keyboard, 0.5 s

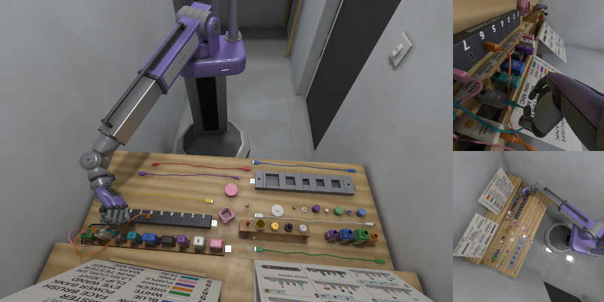R -395 744 192, -18 48 -86, 96 -8 -25, 2, tips 17 33 104, 18 63 105, 6 36 87, -8 31 78, -18 32 70. Base. Camera 891, -2 83 55, 100 2 0

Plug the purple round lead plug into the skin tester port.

> d94 r10 w53 i10 e8 l9 z26 thumb -1 -17 5 index -2 17 4
